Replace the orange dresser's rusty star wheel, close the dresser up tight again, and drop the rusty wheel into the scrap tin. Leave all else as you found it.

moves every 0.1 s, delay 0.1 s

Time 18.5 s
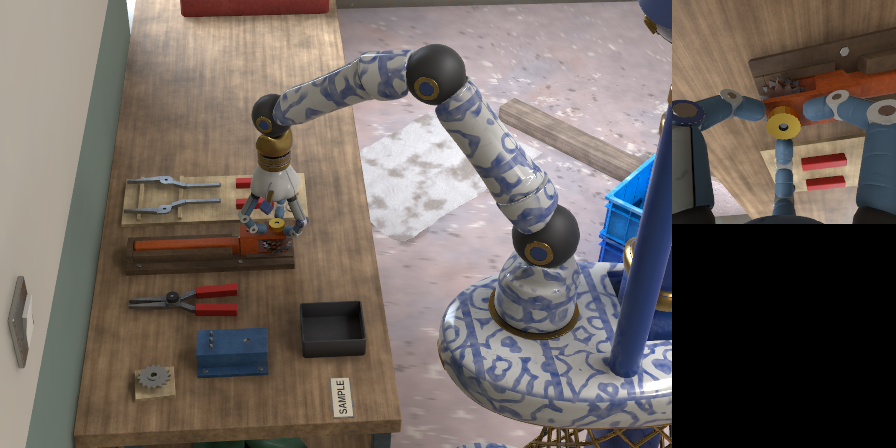C539 R478831656500600499434500575038t500473632i524514633m476514632e544731626

R500500500500551500500e498500493
R500500500500551500500
R500500500500551499500
R500500500500551499500
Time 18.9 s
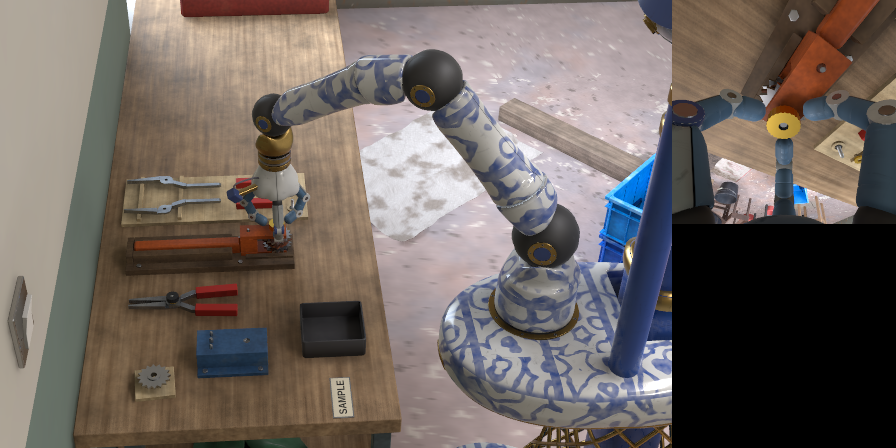C539 R478832656500600500507500600038t500473632i524514633m476514632e542732622

R500500500500551499500
R501500500501551499500
R500499500501551500500
R500499500500552500500
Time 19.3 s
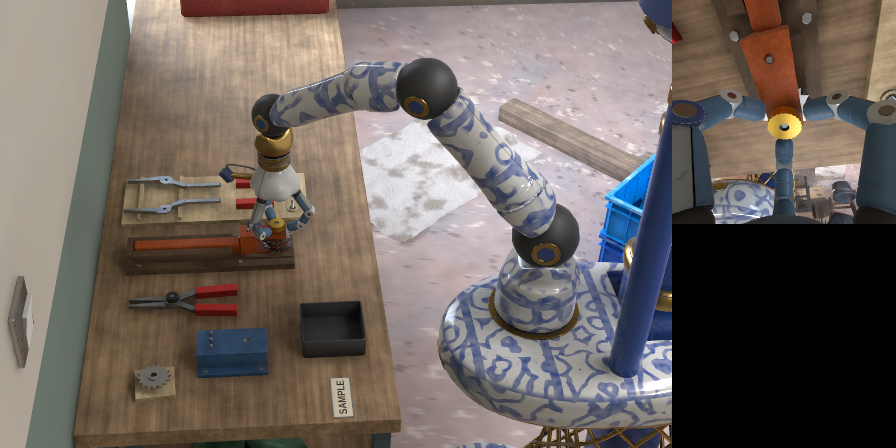C539 R478832655500600500575500566038t500473632i524514633m476514632e540733617

R500500500500552499500
R500500500500551499500
R500500500500550500500t500502500i498499500m502498500
R500500500500546500500t500504500i496497500m507496500
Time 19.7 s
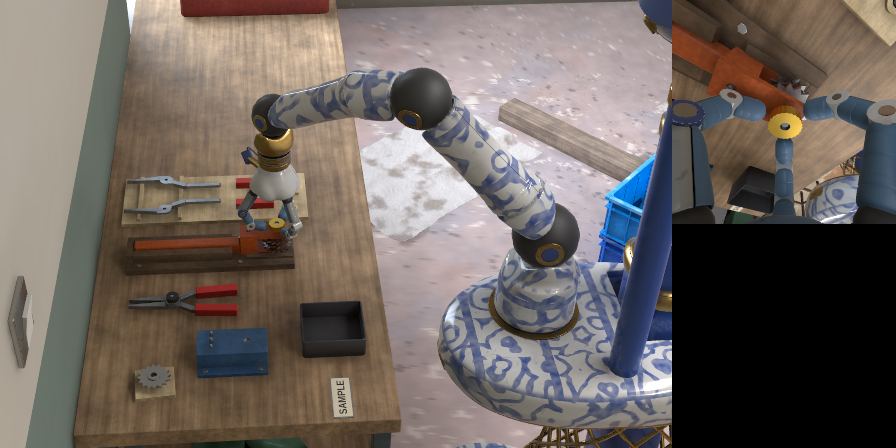C539 R478831655500600499600500494038t500473632i524514633m476514632e538734612

R500500500500539499500i496497500m506496500
R500500500500523499500t500503500i496497500
Rt500503500i495498500m504498500
Ri499500500m499500500
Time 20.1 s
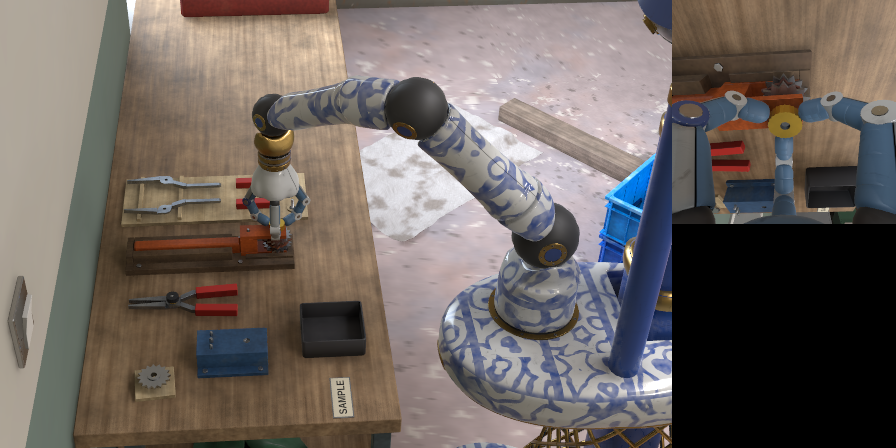C539 R478831655500600499586500450028t500478632i520511633m482510633e536736610

Rt500503501m499500500
Rt500502498i494497496m506497496
Rt500509494i484491489m516491489
Rt500514490i477487482m523487482
Rt500515490i476487481m523487481
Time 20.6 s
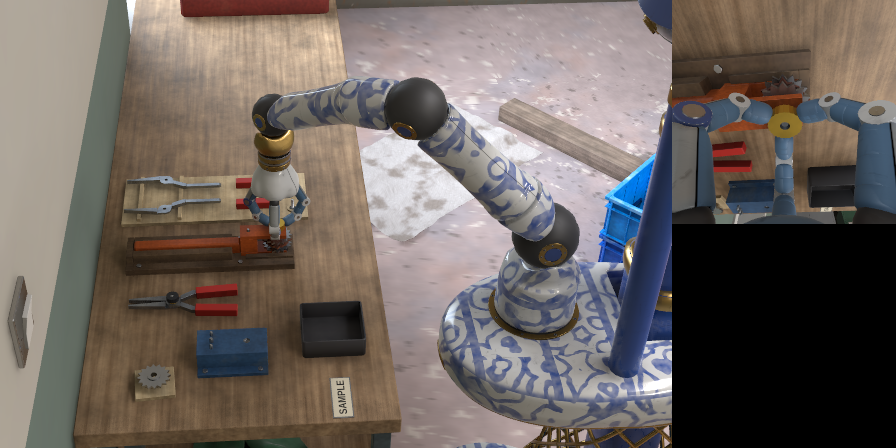C539 R478832655500600499587500450024t500480631i518510632m483510632e536736610

hold
R500499500501498500500i478488483m522488483
R500499500501484500500t500510493i483491488m517491488
R500499500500468500500t500508495i486492491m515493491
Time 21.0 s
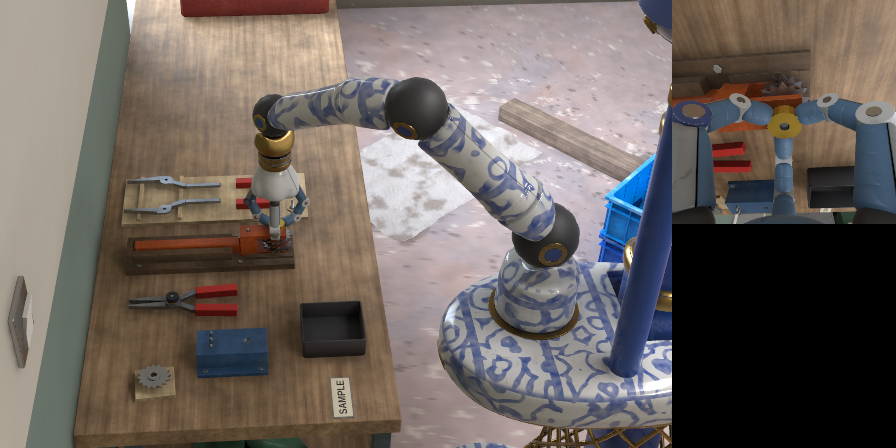C539 R478832655500600500589500454023t500480631i517510632m483509632e537735610

R500499500500456500500
R499499500500450500500t500510494i485491489m517492489
R499499500500448500500t500511493i483490488m518491488
R499499500500447501500i483490487m519491487
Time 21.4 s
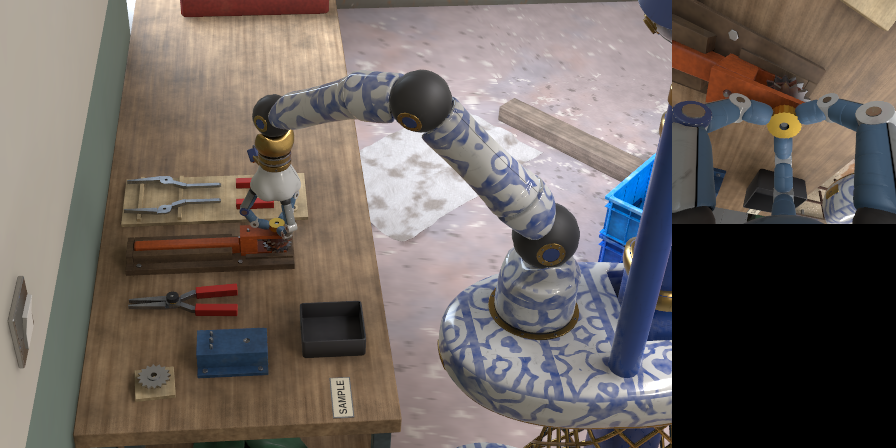C539 R478832655500600500598500520023t500480632i517510632m483509632e539734615

R500499500500447501500
R499499500500447500500i483490488
R499499500500447500500
R499499500500447501500
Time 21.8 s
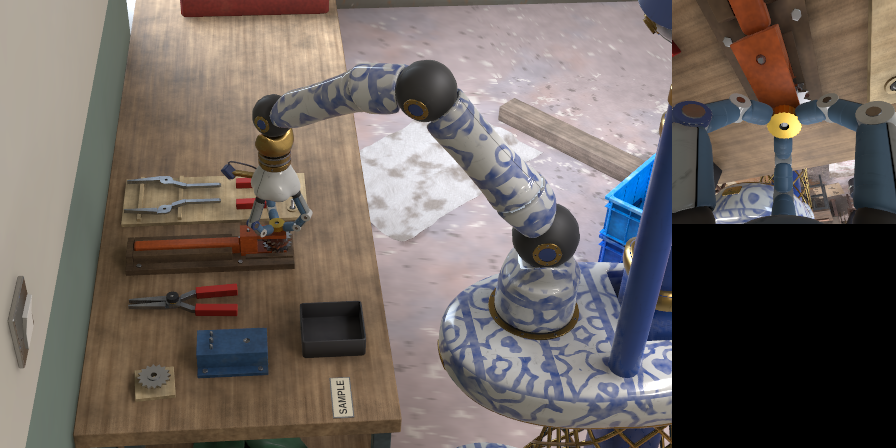C539 R478832656501600500553500585023t500480632i517510632m483509632e541732620

R499499500499447501500e507497515
R499499499499447500500
R499499499500447501500i484490488m519492488
R499499499500447501500
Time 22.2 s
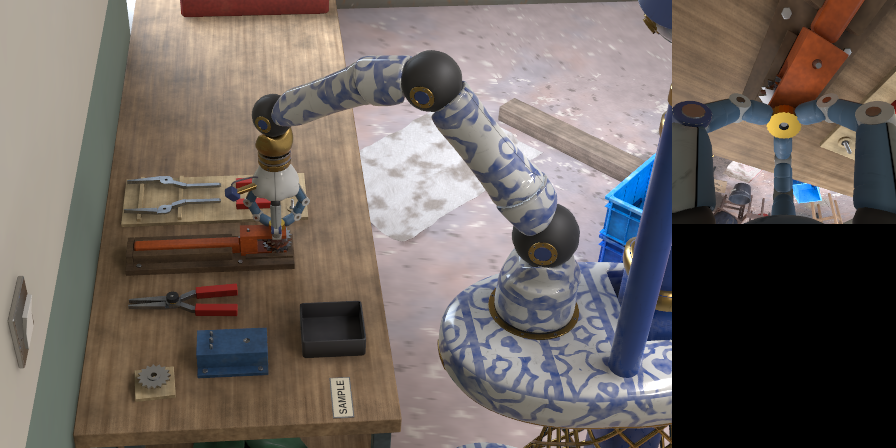C539 R478831656500600500476500597023t500480632i517510632m483509632e544731625

R499499499499447500500
R500499499499447500500
R500499499499447501500
R500499499499447501500
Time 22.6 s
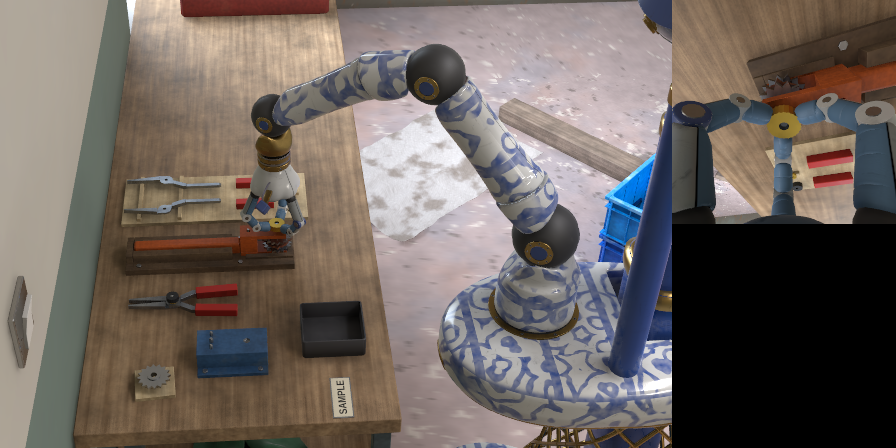C539 R478831656500600500413500550023t500480632i517510632m483509632e546731630

R500499499499446500500
R500499499500447500500
R500499499499447501500
R500499499499447500500
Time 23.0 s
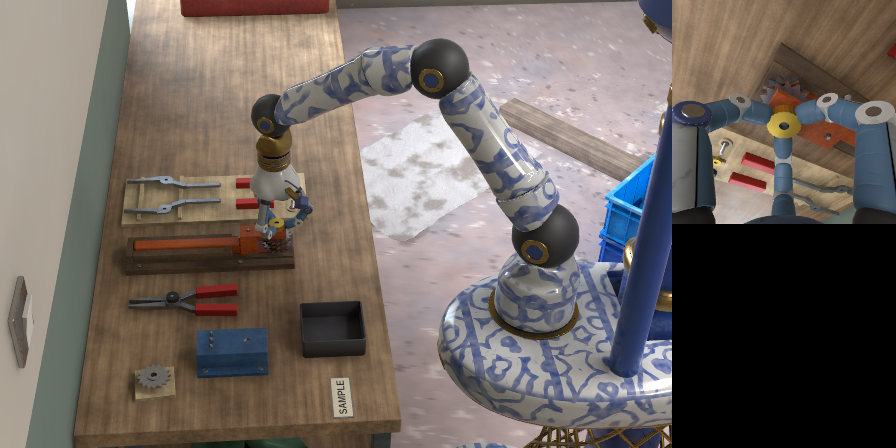C539 R478831656500600501404500472023t500480632i517510632m483509632e548731634

R500499500499447500500
R500499500499447500500
R501499500499447500500
R501499500500447500500e505503515
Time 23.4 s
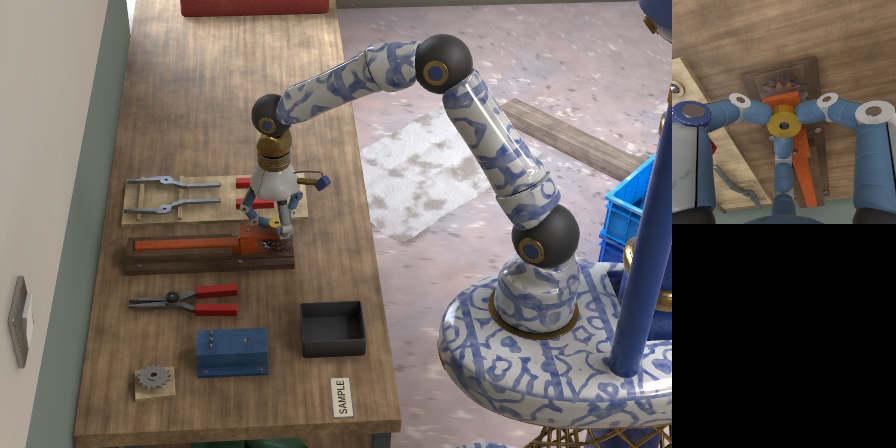C539 R478831655500600500454500411023t500480632i517510632m483509632e549732639

R501499500500447501500
R501499500499447500500
R501499500499447500500t500511492m518493488
R500499500499447500500
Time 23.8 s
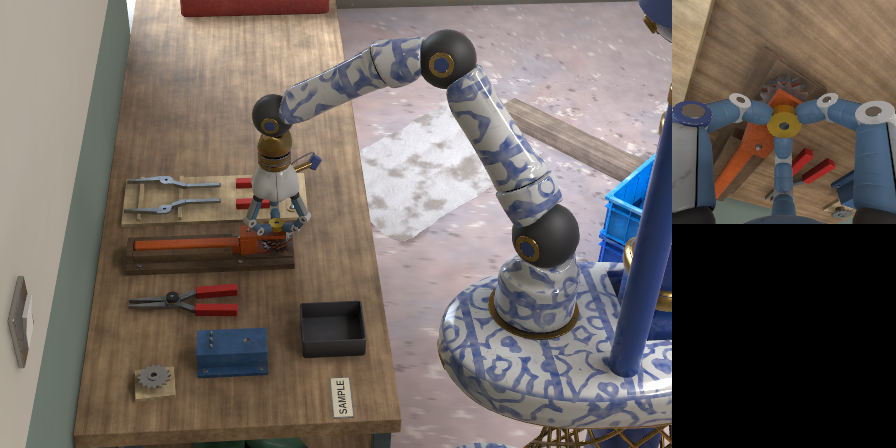C539 R478831655500600500533500406023t500480632i517510632m483509632e552734646

R501499500500447500500
R501499500500448500500
R500499500500453500500
R500499501500461500500t500509494i487492491m515494491
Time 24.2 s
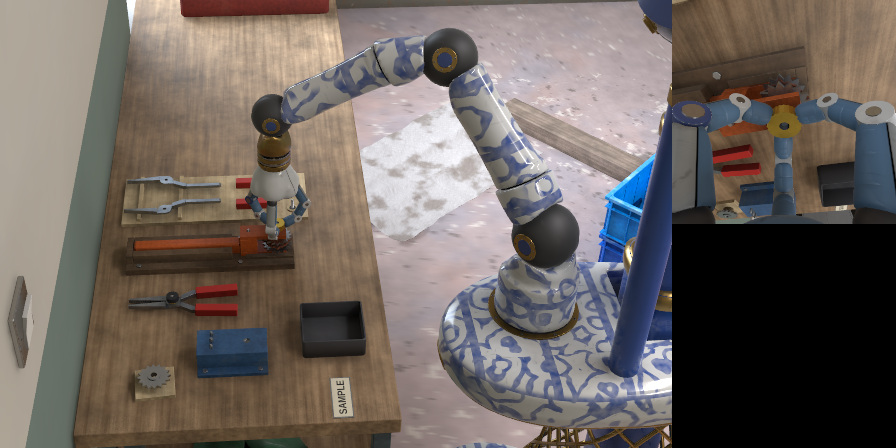C539 R478831655500600500590500457023t500480631i517510632m483509632e553737651

R500499501500474501500t500503498i494497497m506498497
R500499501499487500500t500499500i500500501m500500501e503505509
R500499500500497500500i501500500m499500500
R500500500500504500500t500498500i502500500m499501500e502503505
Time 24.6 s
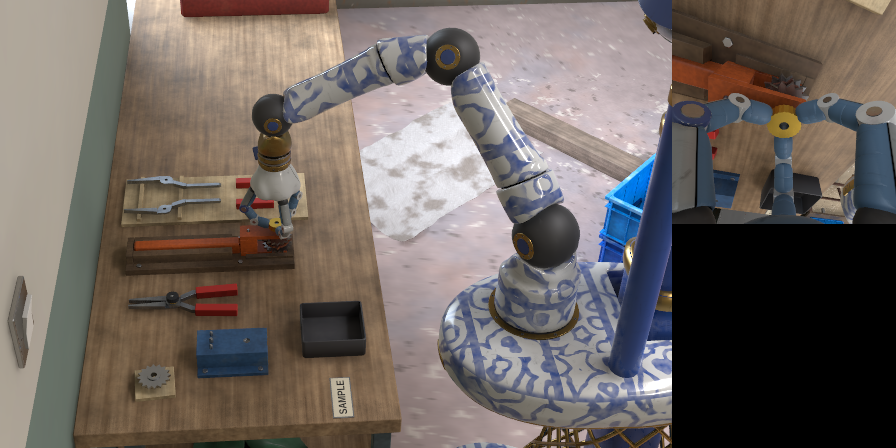C539 R478831655500600500599500489026t500479632i518511633m482509633e554738654

R500500500500517500500t500498500i502501499m499501499e500501501
R500500500500532500500t500495500i504502499m496503499
R500500499500543500500t500495500i504503499m495504499
R500500500500550499500i503502500m496503500
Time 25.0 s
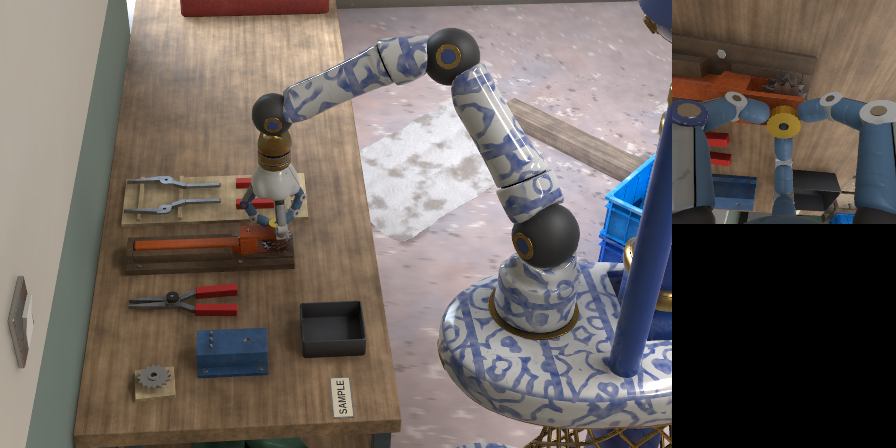C539 R478831655500600500590500456033t500475632i521512632m479512632e554737652

R500500500500553499500
R500499500501553500500t500500501m500500501
R500499500501553500500
R500499500500553500500
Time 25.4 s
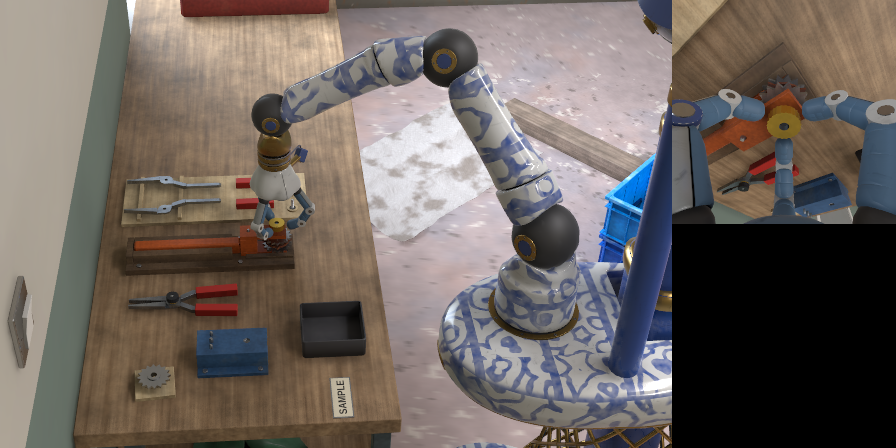C539 R478831656500600500531500405038t500473632i523513632m476514633e552734645

R500500500500553499500
R500500500500553499500
R500500500500553500500
R500500500501553500500
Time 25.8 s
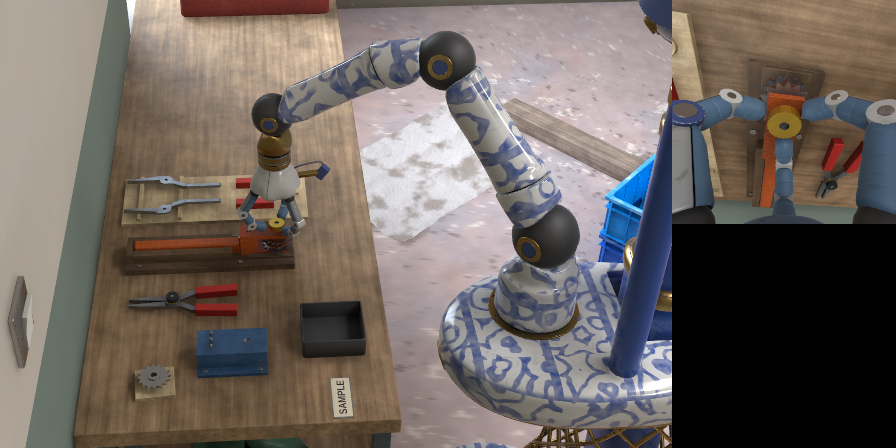C539 R478831655500600500453500412038t500473633i523513632m477513633e550732640

R500499500500553499500
R500500500500553499500
R500500500500553499500
R500500499500553500500
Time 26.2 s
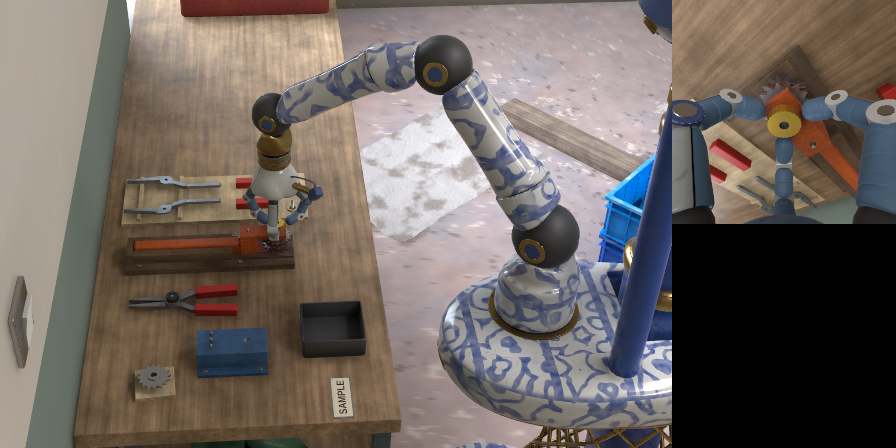C539 R478831656500600500404500474038t500473633i523513632m477513633e548732634

R500500500501553500500
R500499500501553499500
R500499500500553500500
R500500500500553500500
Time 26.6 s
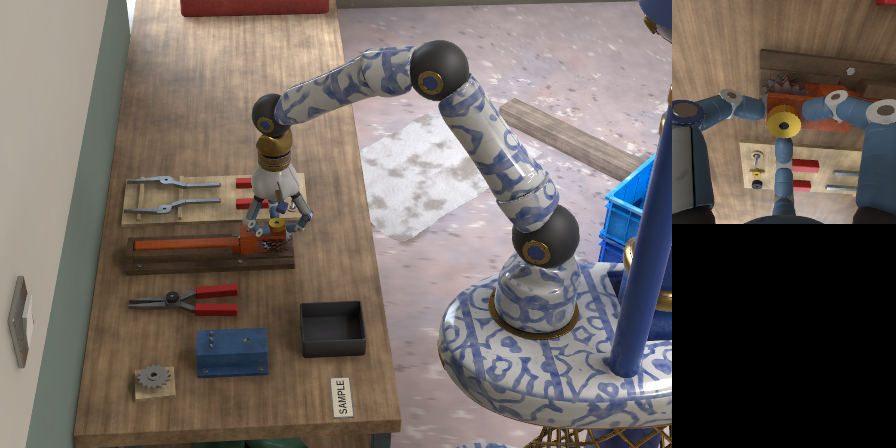C539 R478831655500600500414500552038t500473633i523513632m477513633e546731629

R500500500500553500500
R500500500500553499500
R500500500500553499500
R500500501501553500500
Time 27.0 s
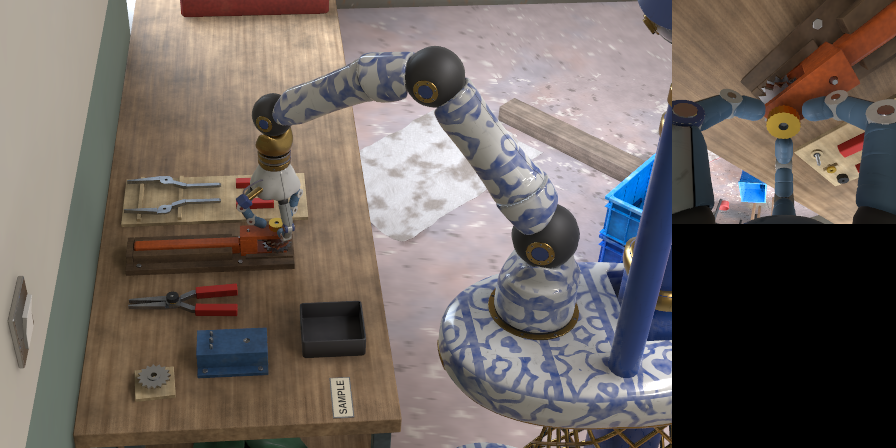C539 R478831655500600499478501598038t500473633i523513632m477513633e544731624

R500499500501553500500
R500499500500553499500
R500500500500553499500
R500501500500553499500
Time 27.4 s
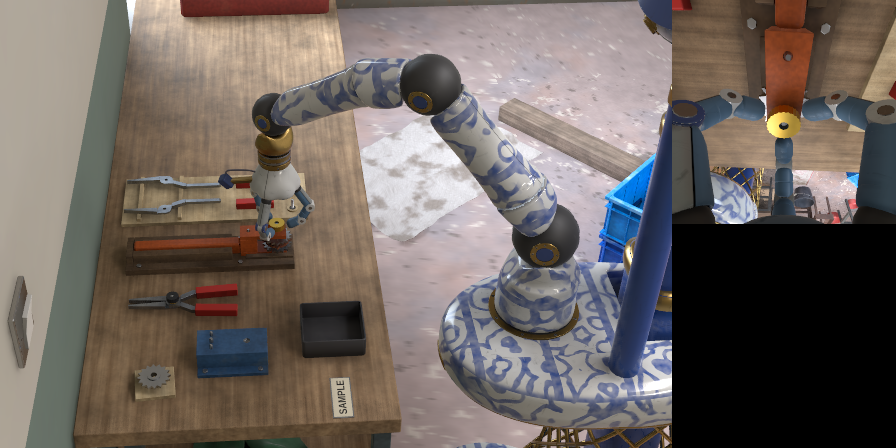C539 R478831656500600500556500583038t500473633i523513632m477513633e541732619

R500500500501553500500e497501491
R500499500501553500500
R500499500500553500500
R500500500500553499500t500503500i498499501m502499500
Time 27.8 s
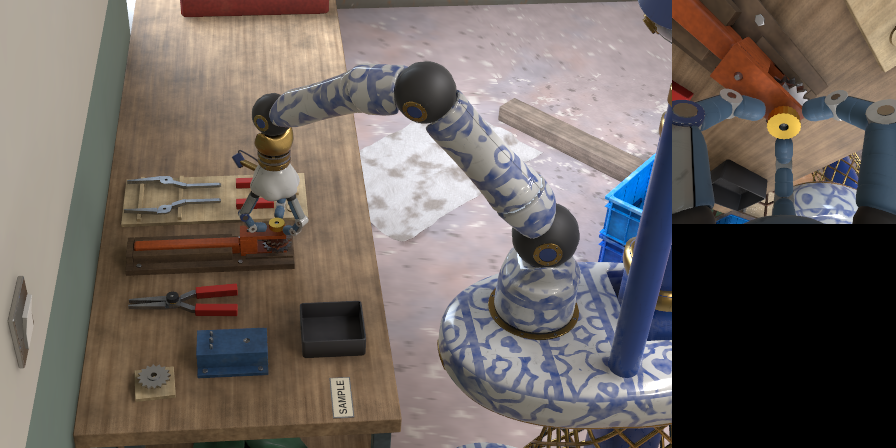C539 R478831656500600500599500517038t500473633i523513632m477513633e539733615

R500501500500548499500t500505500i496498501m505497500
R500500500500540500500t500505500i496498500
R500499500500524500500t500504500i495497500m505497500
R500500500500509500500t500503500i495497500m505497500e497503494
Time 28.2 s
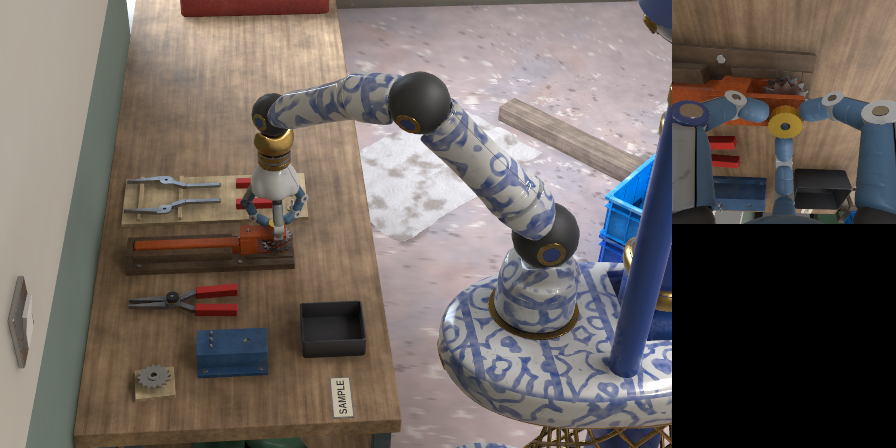C539 R478831655499600500588500453029t500478633i520511633m481511633e537735611

Rt500503499i499500499m501500499
Rt500501500
Rt500503497i492496495m508496495
Rt500507495i485491491m514491491
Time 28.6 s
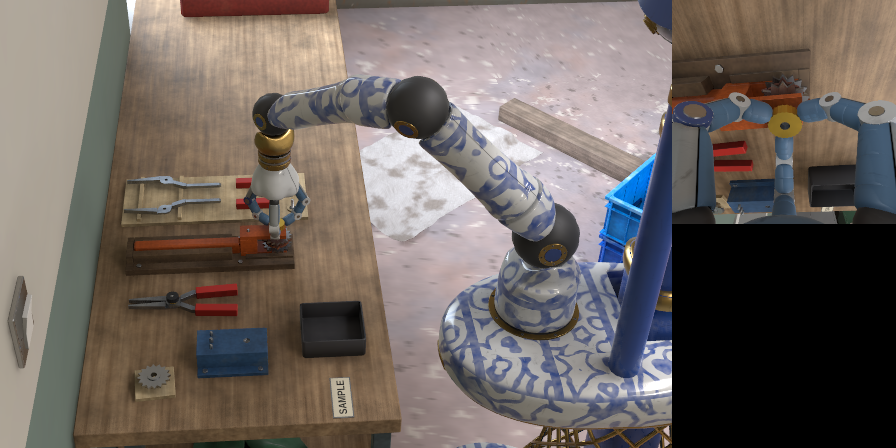C539 R478831656499600500586500450027t500480633i519511633m481511633e537735610

Rt500511492i480488486m519488486
R500499500i482489487m518490487
hold
R500499500500499500500
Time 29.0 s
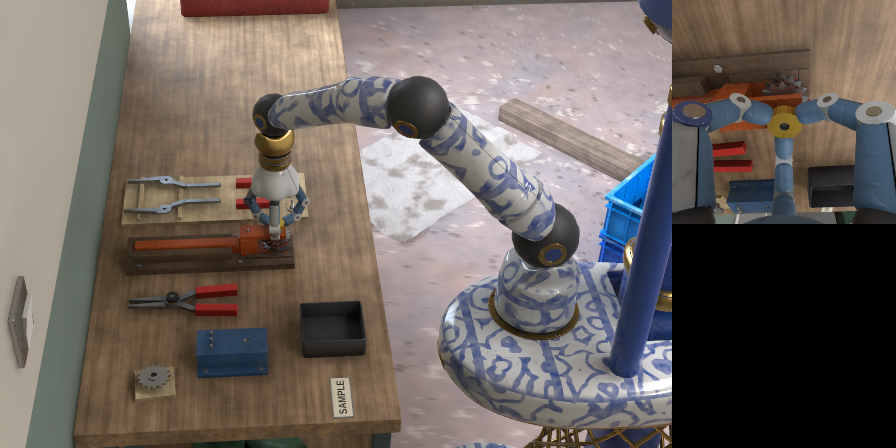C539 R478831655499600500586500450024t500480632i518510632m483510632e537735610

R500499500500486499500
R500499500501469499500i482491488
R500499501500456500500
R500499501500449501500
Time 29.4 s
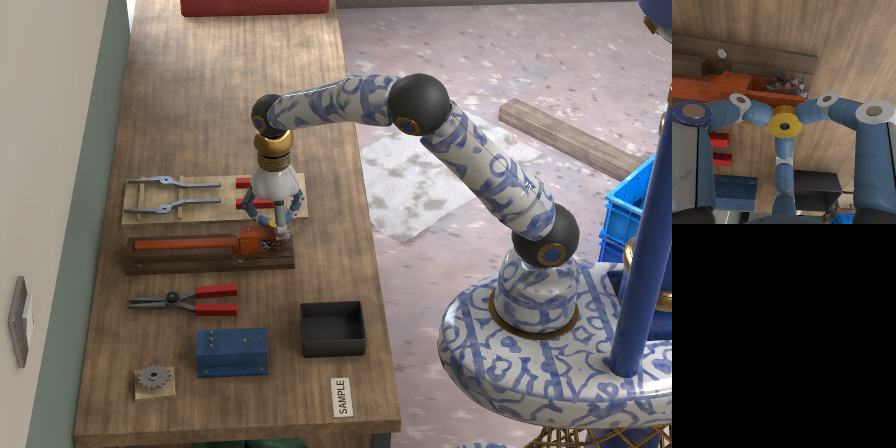C539 R478831655500600500599500488024t500480632i518510632m483510632e538734612

R500499501500446501500
R500499500500446500500
R500499500500446500500
R500499500499446500500
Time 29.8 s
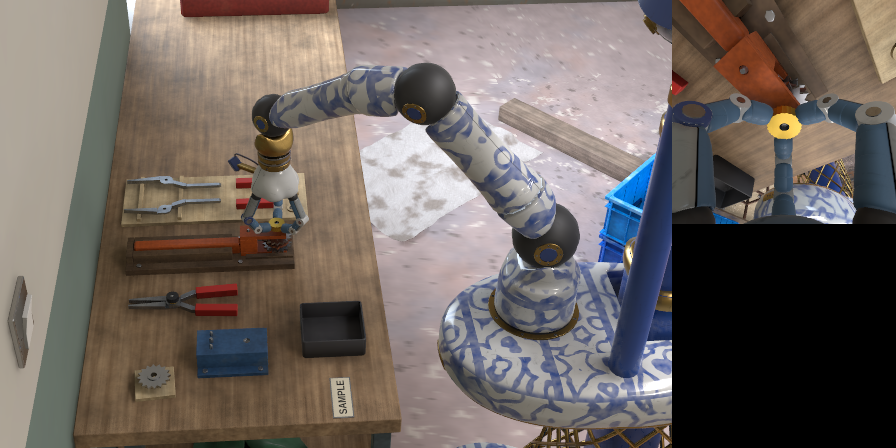C539 R478831655500600500576500565023t500480631i517510632m483509632e541732617

R500499500499446500500
R500499500500446500500
R500499500500446501500
R500499500499446500500
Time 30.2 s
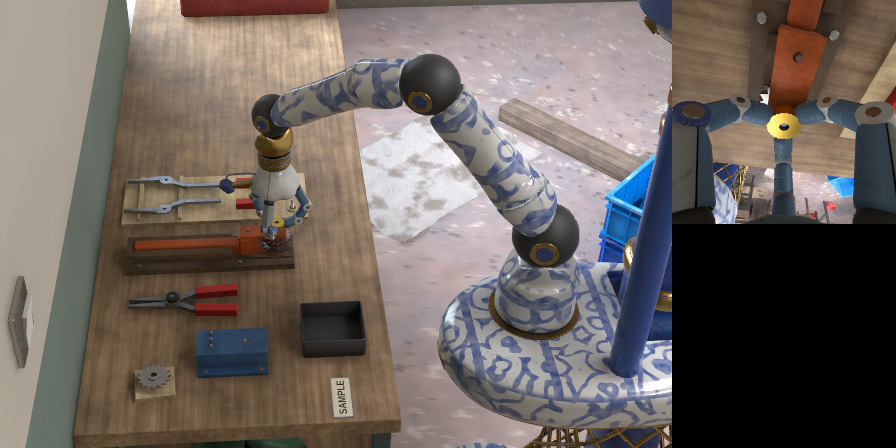C539 R478831655500600500505500600023t500480632i517510632m483509632e543731622

R500499500499446500500
R500499500500446500500
R500499500500446501500
R500499500499446501500
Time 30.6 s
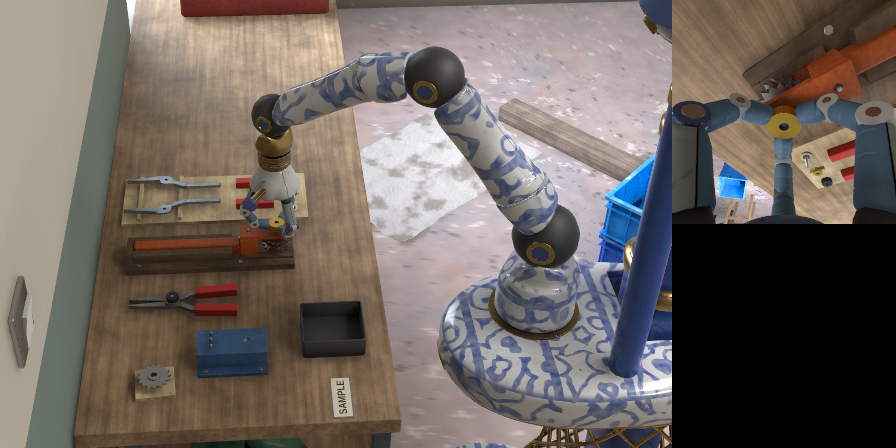C539 R478831655500600500430500571023t500480632i517510632m483509632e545731627

R500499500500446500500
R500499500500445500500i483489488m518491488
R500499500499446500500e505501515
R500499500499446500500
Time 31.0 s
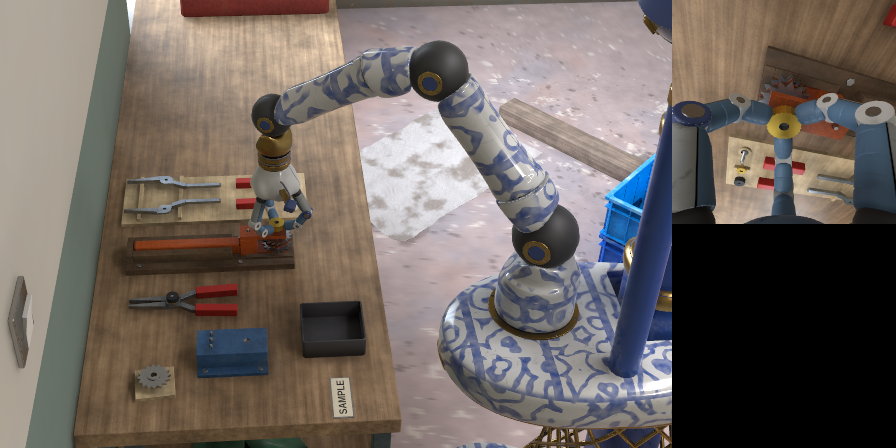C539 R478831655500600500400500497023t500480632i517509632m483509632e547731632

R500499500500446501500
R500499500500446501500
R500499500499446500500
R500499500499446500500
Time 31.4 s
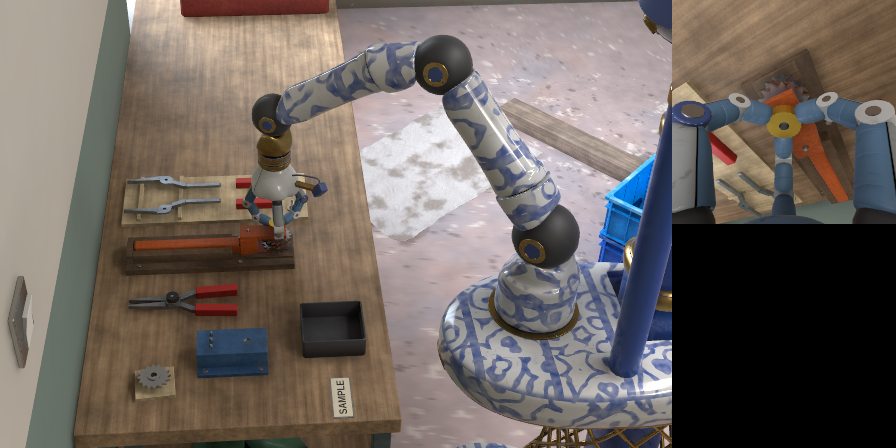C539 R478831655500600500434500425023t500480632i518509632m483509632e549732638

R500499500500446501500
R501499500500446501500
R501499500499446500500
R500499500499446500500
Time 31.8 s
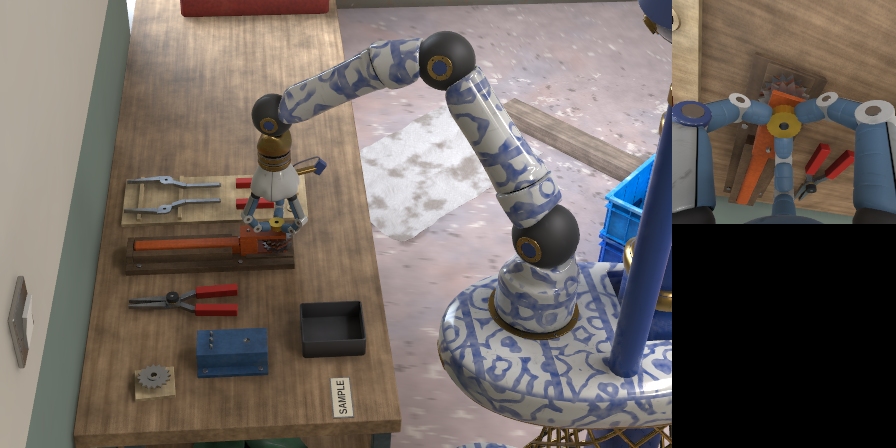C539 R478831655500600500510500401023t500480632i518509632m483509632e551733643

R500499500500446500500
R500499500500446500500
R500499500499446500500
R500499500499446501500e506507518
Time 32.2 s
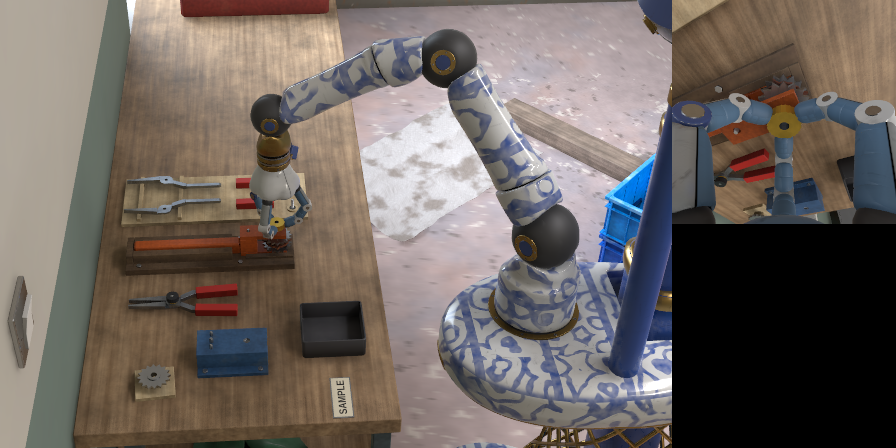C539 R478831655500600500580500440023t500480632i518509632m483509632e552735648

R500499500499451501500
R501500500499458500500e505514525
R500499500500472500500e506518528
R500498501500488500500t500512493i481492487m516490488
